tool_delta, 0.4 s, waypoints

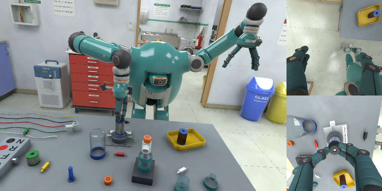R -66 374 647, 0 100 -1, 11 1 99, 21, tips 0 -19 147, 12 18 147, -12 19 147. L 480 164 835, 0 100 0, -100 0 -3, 126, tips 0 75 145, 12 -74 147, -12 -74 147. Base. Camera 500, 3 39 92, 100 -8 0

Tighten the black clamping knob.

R500501500500500500481t500540473i500470484m500470484 L500500500
